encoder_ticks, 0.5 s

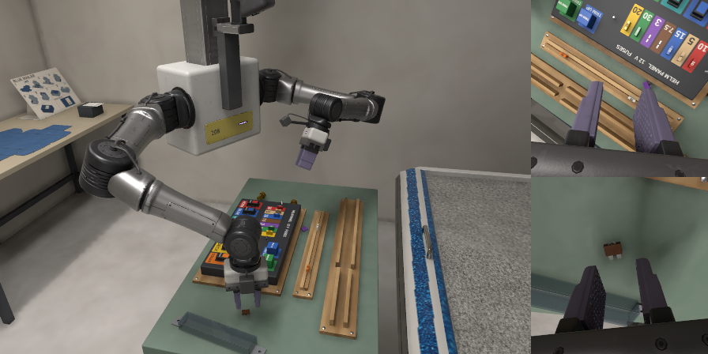R joints 92 52 -117 91 -89 64 -103, 543 -357 44, 0 0 -100, 62 78 0, 33. L joints 78 31 -73 120 -90 74 -45, 413 -1 231, -4 -50 -86, -74 59 -31, 33. Torso joints 362. Base. Camera 1081 -819 705, -64 63 -44, 71 70 -2
3099,2643,714,3082,1038,2782,871,33,2940,2396,1218,3410,1026,2895,1531,33,362,0,0,2048

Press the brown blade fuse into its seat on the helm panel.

3101,2644,714,3083,1039,2784,872,33,3001,2344,1172,3425,929,2905,1191,33,360,0,0,2048
